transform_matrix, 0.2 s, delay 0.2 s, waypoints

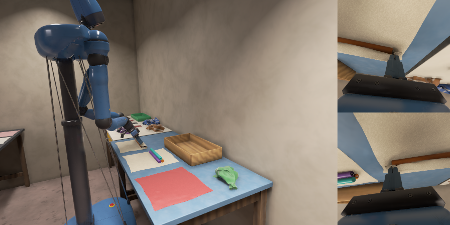R 351 45 49, 52 0 -86, -4 100 -2, 2. L 343 249 50, 51 0 -86, -4 100 -2, 2. Base. Camera 39 -1422 541, 36 92 -17, 93 -37 -4
right matrix: -0.856 -0.038 0.515 0.351 -0.045 0.999 -0.001 0.045 -0.515 -0.024 -0.857 0.049; gripper: 0.002
left matrix: -0.856 -0.039 0.515 0.343 -0.045 0.999 0.001 0.249 -0.514 -0.022 -0.857 0.050; gripper: 0.002
base: 0.000 0.000 0.000

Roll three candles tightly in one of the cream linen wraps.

right matrix: -0.861 -0.038 0.506 0.351 -0.043 0.999 0.004 0.045 -0.506 -0.018 -0.862 0.049; gripper: 0.003
left matrix: -0.860 -0.039 0.508 0.342 -0.045 0.999 0.000 0.249 -0.508 -0.023 -0.861 0.049; gripper: 0.003
